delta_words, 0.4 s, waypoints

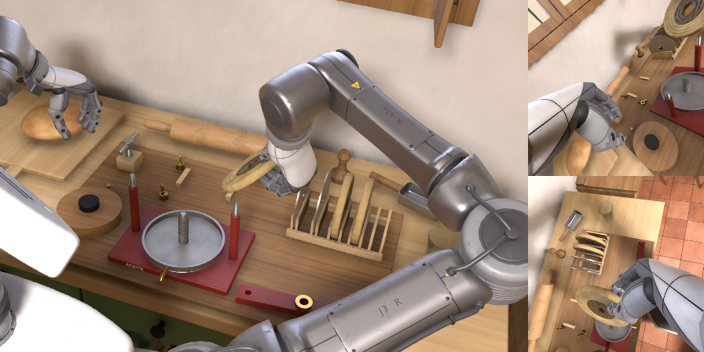R 60 651 855, -45 62 64, 64 73 -25, 10, tips 16 37 134, 25 63 135, 7 63 135, -12 62 132. L -305 706 1002, 1 100 0, -70 0 -71, 30, tips 15 -28 134, 25 -74 135, 6 -74 135, -11 -74 131. Base. Camera 929, 5 62 78, 100 -7 0

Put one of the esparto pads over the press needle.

R left 85 down 19 away 4 tipaway 8 cw 1 tipleft 19 close 10t502529488i498485494m499492496r501496498 L right 0 tipaway 0 close 1t500500500i500499500m500501500 B500500500
